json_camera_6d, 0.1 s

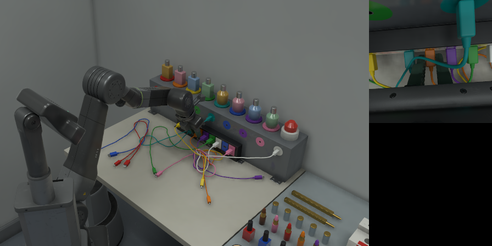R 48 41 1770, 28 58 77, 73 39 -56, 17. Base. Camera 1068, 2 -83 -55
{"arm": {"position": [0.048, 0.041, 1.770], "rotation": [0.622, -0.718, 0.314, 0.731, 0.389, -0.560], "gripper": 0.017}, "base": [0.000, 0.000, 0.000]}

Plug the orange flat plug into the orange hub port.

{"arm": {"position": [0.049, 0.040, 1.770], "rotation": [0.621, -0.721, 0.309, 0.730, 0.388, -0.562], "gripper": 0.027}, "base": [0.000, 0.000, 0.000]}
